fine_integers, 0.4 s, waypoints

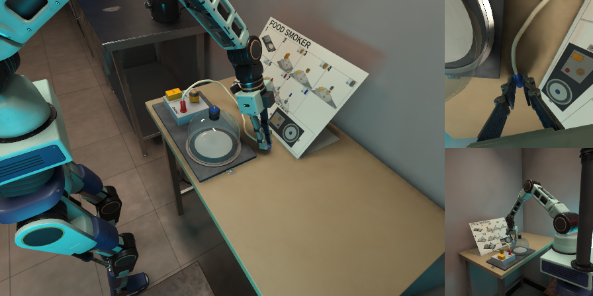R 608 -228 42, 17 -34 -92, 90 43 1, 17. Base. Camera 204 -604 586, 37 56 -74, 86 -51 4
60796,-22756,4175,14962,23589,-2896,1674,0,0,0

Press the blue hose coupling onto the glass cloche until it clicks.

58781,-21794,12966,19454,21986,1720,18,-4,12,1
